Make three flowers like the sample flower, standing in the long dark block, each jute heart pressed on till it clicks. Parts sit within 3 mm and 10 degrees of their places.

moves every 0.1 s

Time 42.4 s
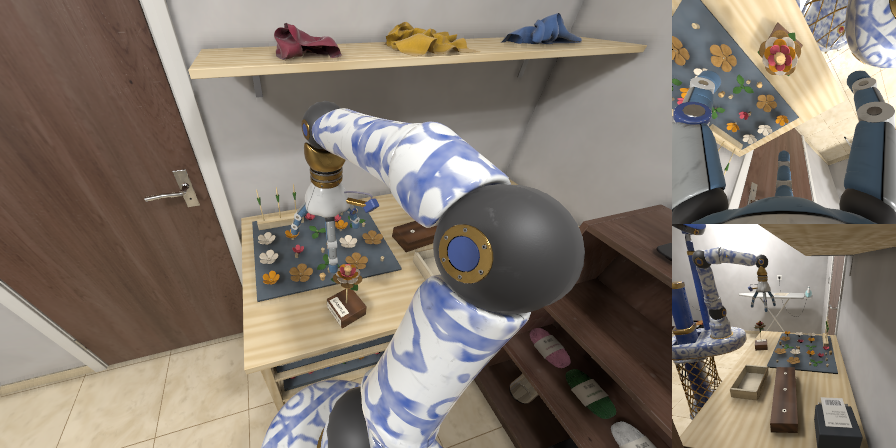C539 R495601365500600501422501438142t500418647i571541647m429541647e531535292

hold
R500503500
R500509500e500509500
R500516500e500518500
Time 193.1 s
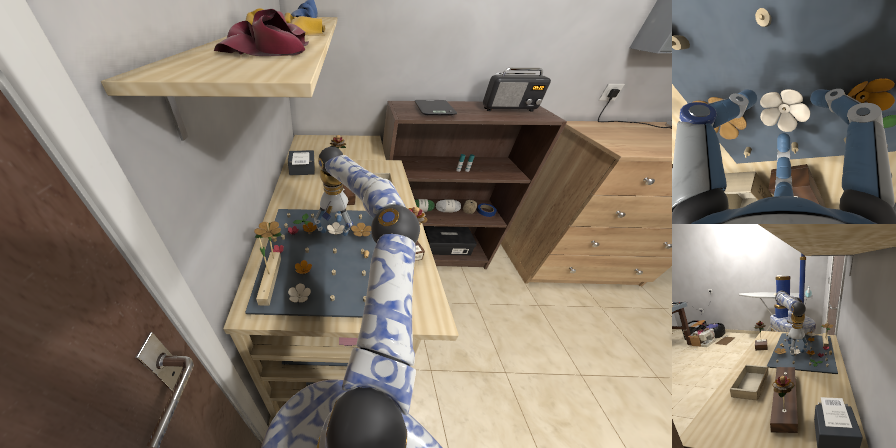C539 R500649434504600501428502570069t500457646i537521647m464521646e530589358

hold
hold
hold
Rt500505501i496497500m504498501
hold
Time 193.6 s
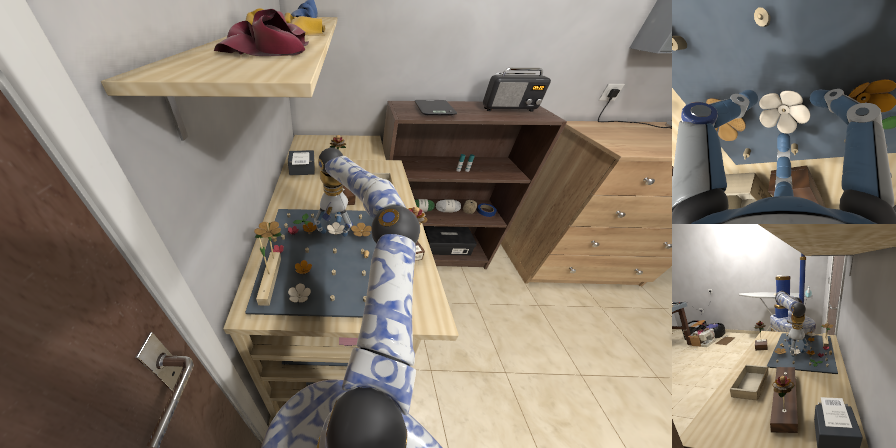C539 R500650434504600501428502570068t500458647i536521647m464520646e530589358

Rt500505500i495497500m504498500
Rt500506500i495497500m505497500
Rt500502499i498499499m502499499
hold
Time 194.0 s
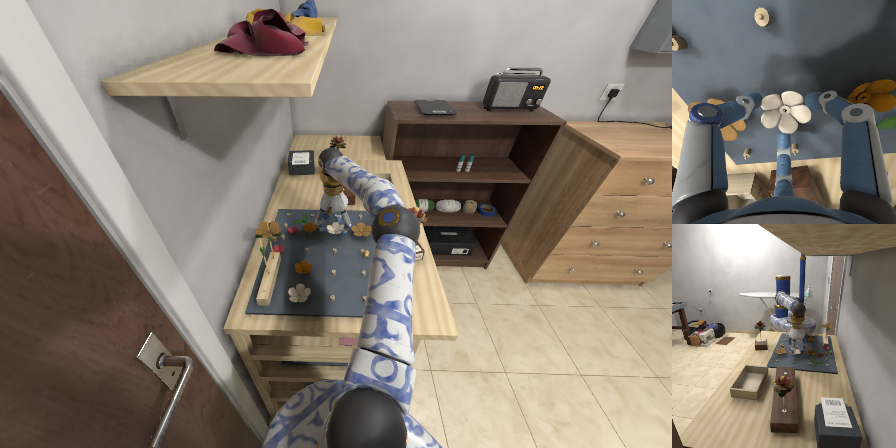C539 R500650434504600501428502570056t500464647i531518646m469518647e530589358

Rt500501499
Rt500502500i499500500m501499500
hold
R500498500
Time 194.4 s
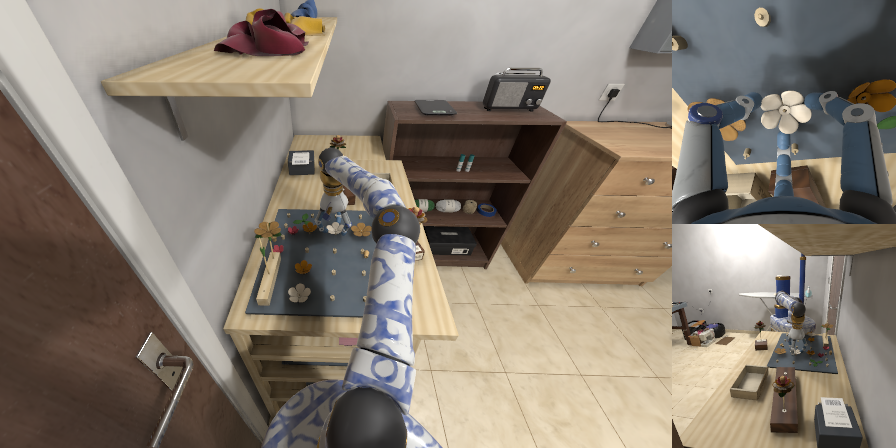C539 R500650434504600501428502570056t500464647i530518646m469518646e530589358

R500495500
R500493500
R496486497t500501500m501500500
R489476494500499500500t500501500i500499500
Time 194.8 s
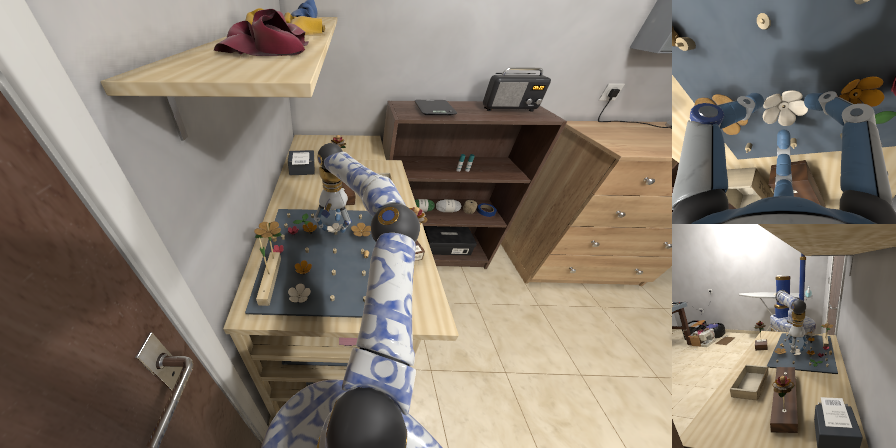C539 R499645433504600502428502570054t500466647i530518646m470517646e529588358

R480468488500498499500
R471464483500497500500t500501500i499499500m501499500
R465464480499496500500
R463465478499496500500t500501500
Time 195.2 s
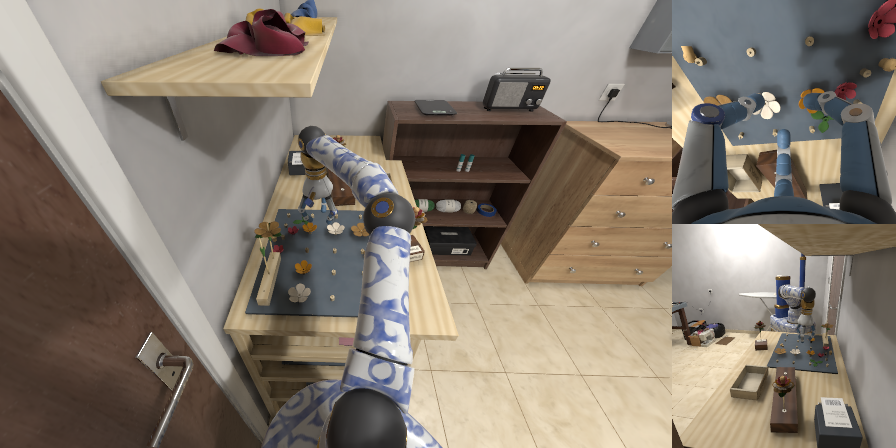C539 R488632427504600502425502567052t500467647i529517646m470517646e524580356

R461467477500497500500t500501500m501500500
R461469477500497500500
R459470477499496500500
R459471477499496500500
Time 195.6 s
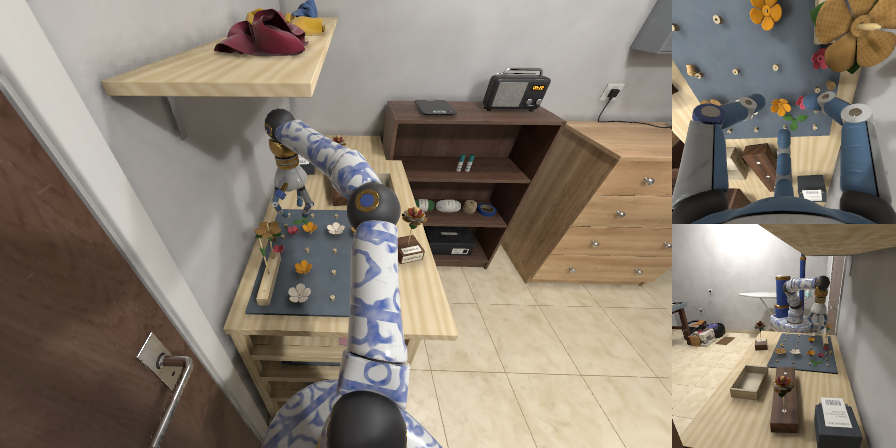C539 R471618416505600502422502563051t500467647i529516646m471517646e516573353

R467478481500497500500
R484490490
R497498498
hold
